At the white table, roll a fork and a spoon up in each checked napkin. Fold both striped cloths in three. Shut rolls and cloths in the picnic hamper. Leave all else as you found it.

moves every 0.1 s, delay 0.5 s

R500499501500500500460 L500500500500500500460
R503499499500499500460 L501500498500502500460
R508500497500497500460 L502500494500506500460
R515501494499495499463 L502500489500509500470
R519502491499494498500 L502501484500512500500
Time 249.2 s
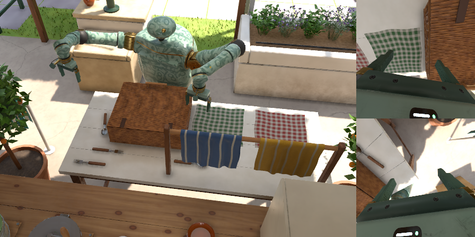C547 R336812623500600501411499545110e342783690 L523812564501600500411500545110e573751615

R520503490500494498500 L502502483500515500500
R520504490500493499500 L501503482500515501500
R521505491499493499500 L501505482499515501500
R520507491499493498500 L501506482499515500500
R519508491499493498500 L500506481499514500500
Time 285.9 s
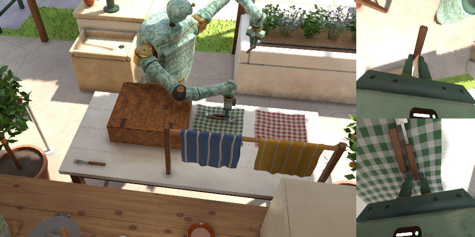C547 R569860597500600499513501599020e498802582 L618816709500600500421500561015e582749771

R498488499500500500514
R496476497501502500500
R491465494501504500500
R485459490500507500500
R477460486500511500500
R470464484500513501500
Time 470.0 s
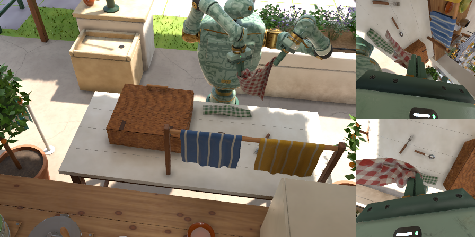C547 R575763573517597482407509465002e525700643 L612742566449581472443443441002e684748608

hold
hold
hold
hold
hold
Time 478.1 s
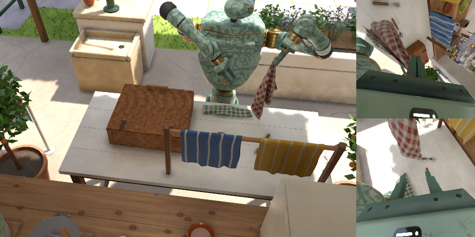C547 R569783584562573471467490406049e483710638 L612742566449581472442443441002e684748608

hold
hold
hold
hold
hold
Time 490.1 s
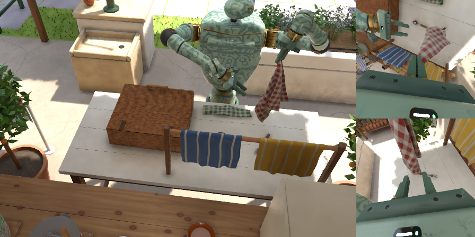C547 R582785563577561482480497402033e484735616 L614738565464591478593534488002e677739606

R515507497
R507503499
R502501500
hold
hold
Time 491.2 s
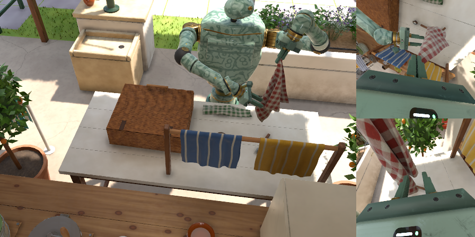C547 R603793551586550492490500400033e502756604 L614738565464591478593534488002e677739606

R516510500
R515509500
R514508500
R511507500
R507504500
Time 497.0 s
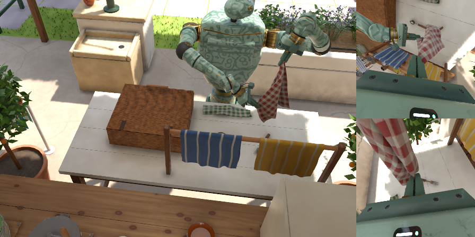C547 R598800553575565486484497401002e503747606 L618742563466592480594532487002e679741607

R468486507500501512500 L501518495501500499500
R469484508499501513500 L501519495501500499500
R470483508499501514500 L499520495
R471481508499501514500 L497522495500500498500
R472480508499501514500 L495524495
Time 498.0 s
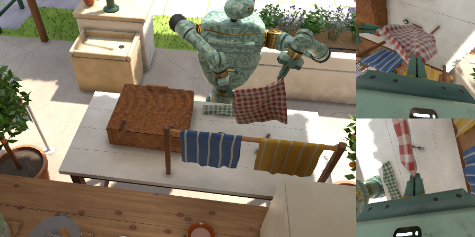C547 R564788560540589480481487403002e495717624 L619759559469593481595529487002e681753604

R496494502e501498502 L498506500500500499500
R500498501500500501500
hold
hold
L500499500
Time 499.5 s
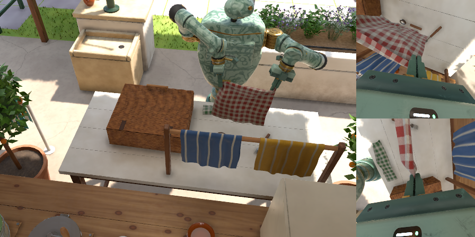C547 R549774564514596478484480403002e495710631 L613774555472594483596526487002e679761601

B500509500
R501499500 B500517500
B500524500
B500531500
B500537500
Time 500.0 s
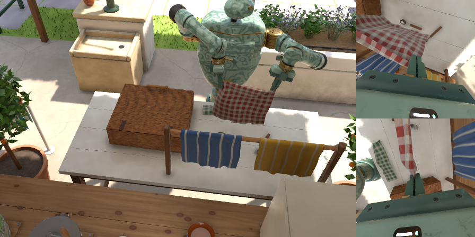C547 R549774564514596478484480403002e495710631 L613774555472594483596526487002e679761601

B501542500
B501546500
B500550500
B500552499
B501553499
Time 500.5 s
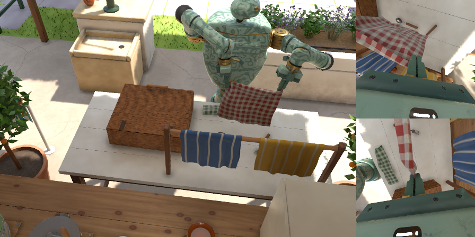C547 R559774563514596478484480403002e505710630 L623774554472595483596526487002e689761599

B501554500
L499500500 B500554500
B500552500
B500549500
B500545500
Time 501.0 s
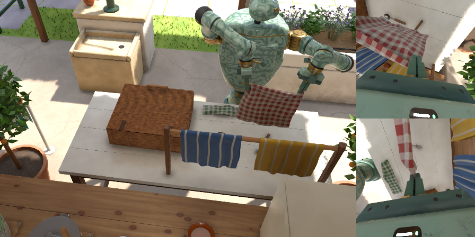C547 R585774559514596478484480403002e531710626 L649774550472594483596526487002e715761596

B500540500
B501535500
B501529500
B500522500
B500514500
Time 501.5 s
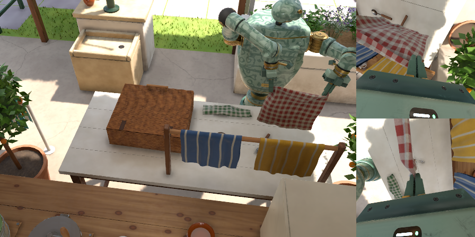C547 R614774555514597478484480403002e559710622 L678774546472594483596526487002e743761592

B500506500
hold
hold
hold
hold
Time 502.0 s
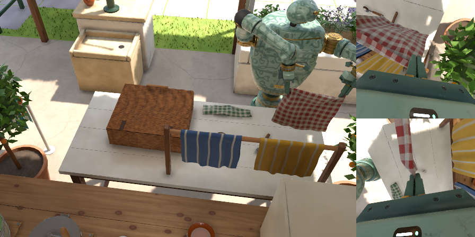C547 R631774552514597478484480403002e577710620 L695775544472594483596526487002e761761589

hold
hold
hold
hold
hold
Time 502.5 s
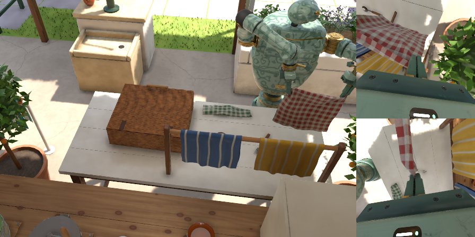C547 R633774552514596478484480403002e579710620 L696774544472595483596526487002e762761589

hold
hold
hold
hold
hold
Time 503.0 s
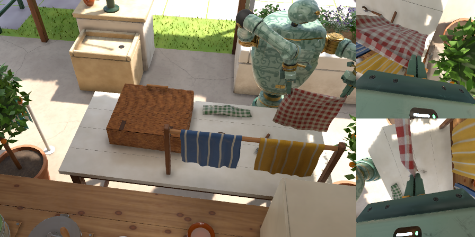C547 R633774552514596478484480403002e579710620 L697774544472594483596526487002e762761589

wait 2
Re493507495
Re483518487
R499499500e479525483
Re481528482
R500499500e484530483
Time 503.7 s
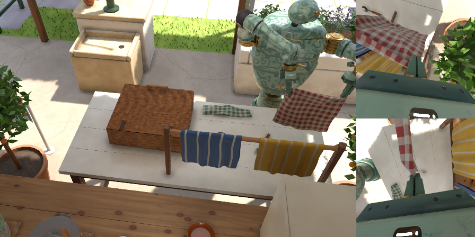C547 R633774552514596478484480403002e579710620 L697774544472594483596526487002e762761589

R500499500499500500500e488530483
R500499500e490532483
R499499500e494532483
R499499500e498531484
Re501530485
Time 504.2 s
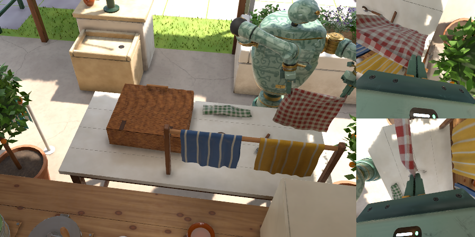C547 R633774552514597478484480403002e571720613 L697774543472594483596526487002e762761589

R500502497e502526488 L500501498
R501507492 L501503493
R502512487 L501507487
R503518482 L502510482
R503521480499500500500 L502513480
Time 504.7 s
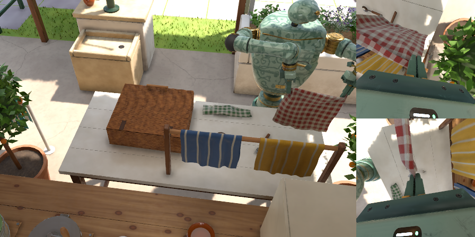C547 R633774552514596478484480403002e566737604 L697774544472594483596526487002e762761589

R503523480 L501515481
R502524482 L501517483499499500500
R501526485 L500518485
R500527488 L499520488500500500500
R499528490501500500500 L499522490501500499500
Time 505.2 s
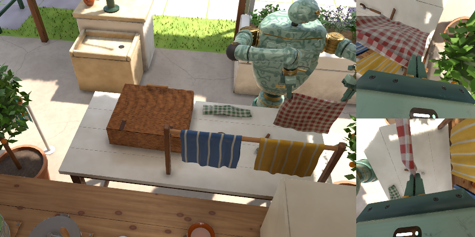C547 R633779547514597478484481403002e569746599 L697777538472595483596526486002e760763587

R499528492502500500500 L499524491501500498500
R499529493502500500500 L499526493502500498500
R500529497502500500500 L500527497502501497500
R500528503502499501500 L501528503502501497500
R501526510502499501500 L501526510502500497500
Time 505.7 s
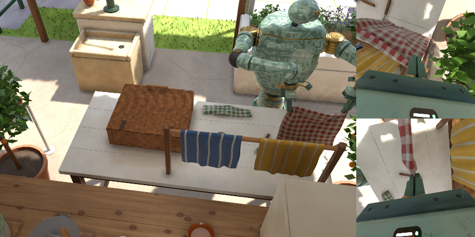C547 R634794537514597478484480403002e572754596 L697788529472595483596526487002e757770585

R502524518503500501500 L503523518502500497500
R502521522503500501500 L504522522502501497500
R503521522 L503522523502501498500
R503521522502500500500 L503522522502500499500
R502521522502500500500 L503521522502500499500
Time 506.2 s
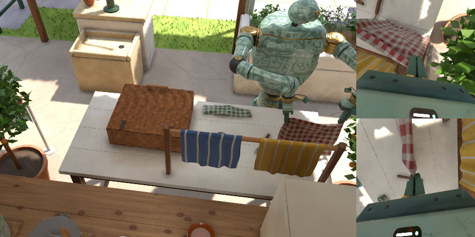C547 R634810535513598482485484402002e574763594 L697802526476596487597522487002e754777584

R502520523502499501500 L503520523502501498500
R503520523502499501500 L503520524
R503520523502500500500 L503520524501500499500
R503519523502500500500 L504520524502500499500
R502519523 L504520523502500498500
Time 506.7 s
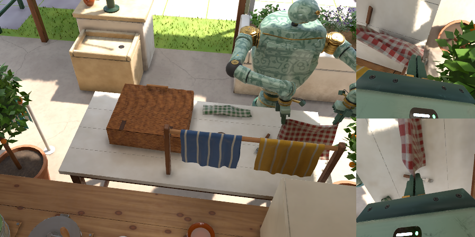C547 R635821544512598486485487402002e570771596 L699814536480597490597518487002e761783589

R503519523502500501500 L503520523
R503519522 L503521524502500499500
R503519522502500500500 L504521524502500498500
R502518522 L503520524
R502518522502500500500 L503519523501501498500
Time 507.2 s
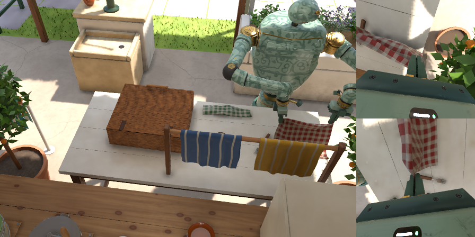C547 R637834558511599489486491401002e566777598 L701827550483598493598516487002e767788596

R503518522 L503520524502501498500
R503517521502499501500 L504520524
R503516521 L504520524502500499500
R503515520502500501500 L503519524502500498500
R502515520 L503519524502500498500
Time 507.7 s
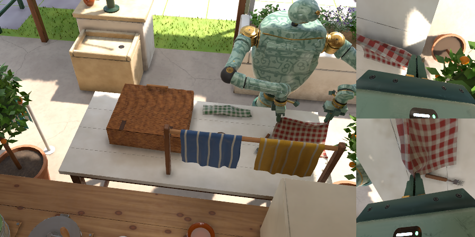C547 R638845570511599492486494401002e565784600 L702838563485599495598514487002e772792602

R502514520502500500500 L503519524502500498500
R502513520503500500500 L503519525502500498500
R502511519 L504518525e504509512
R503510519 L504517525501500499500
R502508518 L503515525
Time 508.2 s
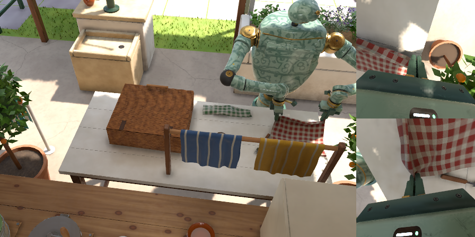C547 R640854582509599496487497401002e565791602 L704849576488599498598511487002e776796609

R502505516 L503512521
R501503511 L502508515
R501501506 L501504508
R500501502 L500501503
R500500501 L500500501
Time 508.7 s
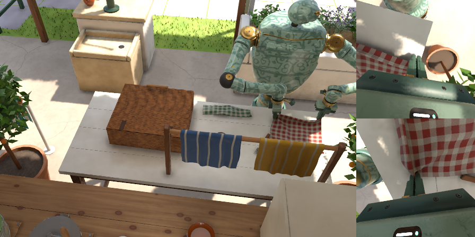C547 R641861592509600498487499401002e565797603 L706860589491600501599509487002e778800615

hold
hold
R495498501500500500528 L502499505500500500526
R490497503 L503498509
R487493504 L503495512
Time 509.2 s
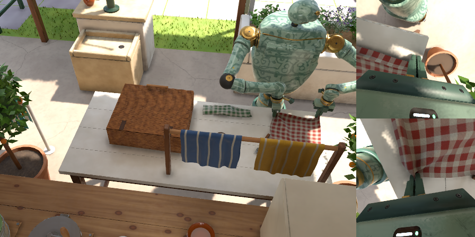C547 R642863597509600498487500401002e565799604 L707863596491600501599509487002e780800618

R484489503 L503491512
R485485502 L502486509
R488483502 L500482505
R491483501 L499483502
R494484500 L499489501
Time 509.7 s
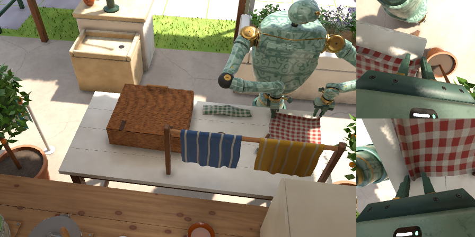C547 R640862598509600499487500401030e563798605 L708863598491600501599509487028e781800620

R497490501
L500499500
hold
hold
R491496498500500501504 L493494495500501499506
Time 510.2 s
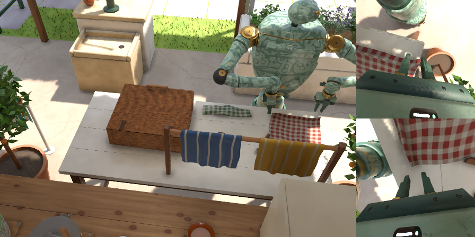C547 R633854599509600498487500401030e556793607 L708855602491600501599509487028e783796620

R481491496 L486487489500502499500
R471487493501500501500 L477481484500503499500
R465485491501500502500 L471478481499504499500
R463485489500500502500 L468478480499504499500
R463487488500501502500 L466481480500504499500
R464489487500501502500 L464484481500505500500
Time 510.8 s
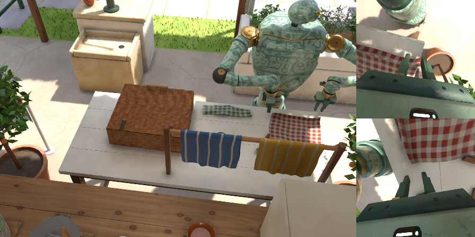C547 R631851598508600499487500401034e554791608 L707854601491600501599509487034e782796618

R465492486500501502500 L462487483499506500500
R467493486500501503500 L460489484499506500500
R469494485 L459489485499506500500
R470495484501500502500 L460491486500506500500
R471495483500500502500 L459492486499505500500e457499484
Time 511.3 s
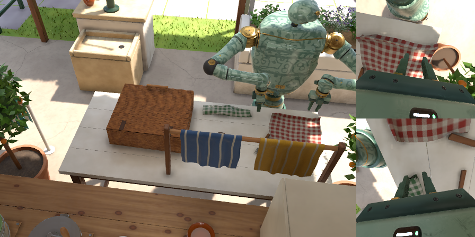C547 R612844593506600499486500401034e540782617 L691843591494600501598506480034e766798599

R474497482500501502500 L459494486499505500500e457501488
R476498481500501502500 L459496485499506500500
R477498480 L460500483499507499500
R479499478 L461503481499507499500
R481500477 L462505480499507499500
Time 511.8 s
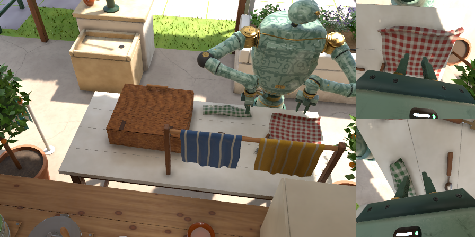C547 R594840584502600500485500401034e533777625 L670837581495600501595505469034e744796584

R482499476 L463507479499507499500
R484499475 L464511477499507499500
R487500475 L467514476499507499500
R490503478 L472519476499505500500
R494505482 L478523478499503501500
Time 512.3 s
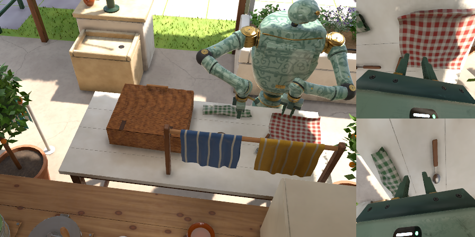C547 R580839574500600501484501401034e532775627 L647836572497600501591503458034e720795579

R497505487 L486521484498502501500
R498504492 L493515489
L498508494499501501500
hold
hold
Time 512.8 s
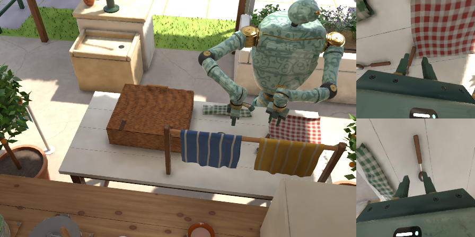C547 R573840561500600501484501401034e535774622 L630841561501600501585500447034e696797583

hold
hold
L498503497500500500497
L495507493
L492512490
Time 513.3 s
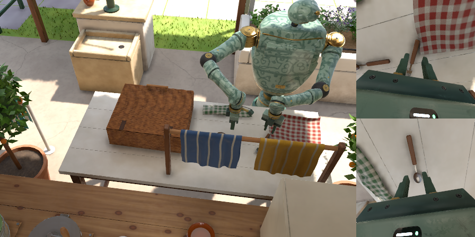C547 R571842556500600500484500401034e537775620 L624849555500600500583500444034e690798586

L492516489
L493518490
L494519491
L495520494
L497520496
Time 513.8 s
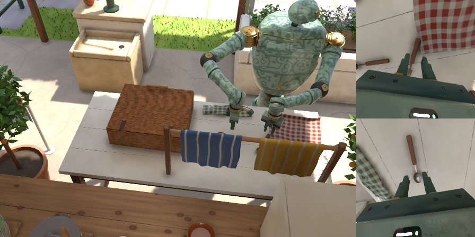C547 R571842556500600500484500401034e537775620 L624850554500600500583500444031e687798587

L498515498
L499509499
L500504499
hold
hold
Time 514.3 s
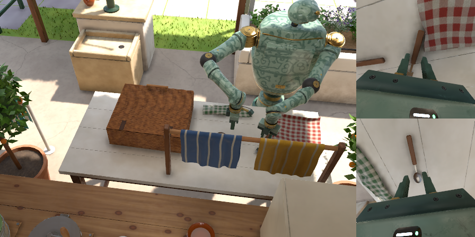C547 R571842556500600500484500401034e537775620 L620860549501600501583500444031e676795592

hold
hold
L500500500500500500495
hold
L500500501500500500495
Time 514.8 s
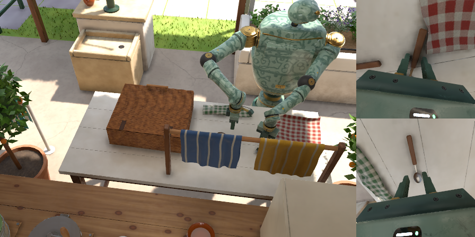C547 R571842556500600500484500401034e537775620 L619866548500600500583500444031e672794595

hold
L501500500500500500495
hold
L500500500500500500495
hold
hold
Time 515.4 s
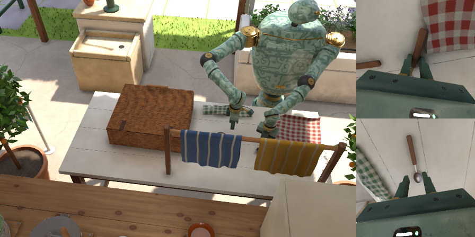C547 R571842556500600500484500401034e537775620 L619866548501600500583500444021e671794595

hold
hold
hold
R501500500 L500489502
R502501500 L500479503500499500500e521502487
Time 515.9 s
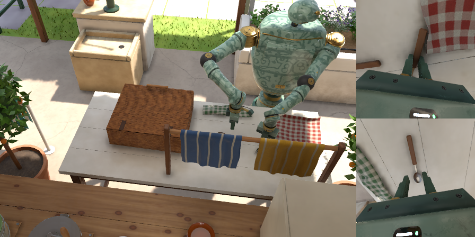C547 R571842556500600500484500401034e537775620 L619866548501600500583500444015e671794595

R504502500 L503475505500495500500
R506503500500501500500 L505475508500491500500
R506504499 L508480511501487500500
R507504499500501500500 L512485512501484500500
R508503499 L517489513501482500500
R509502499500501500500 L520491514501482500500
R508503499 L522493514501482500500
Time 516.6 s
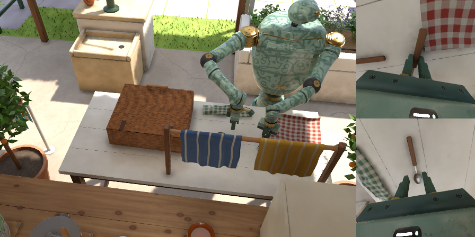C547 R572843556500600500484500401034e537776619 L620857549500600499586499449015e678795590

R508503499499501500500 L522495515501482499500
R508503499 L522496515501483499500
R508504500500501500500 L521498514501483500500
R508504500 L520499513501482500500
R507504499 L519499512501482499500
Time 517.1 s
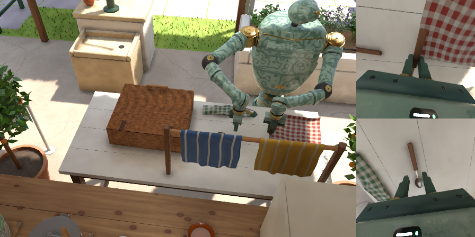C547 R576845556500600501482501402034e539777617 L626851555500600499597500474015e693799585

R507504499 L518499512500482499500
R507504499 L517500512500482500500
R508504499 L518500511501483500500
R508504499 L519500511501483500500
R507504500 L518500511501483499500
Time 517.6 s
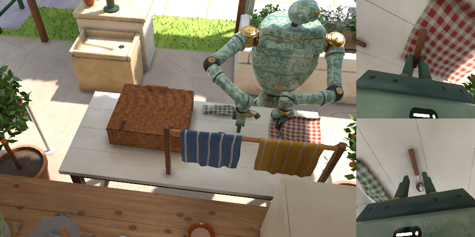C547 R581847555500600500481500402034e541779615 L639849563500600499599500510015e708801582

R507504500 L517499511501483499500
R507505499 L517499511500482500500
R507505499 L518500510500483500500
R506505500e504500496 L518500510500483500500
R505506500 L517499510501483499500
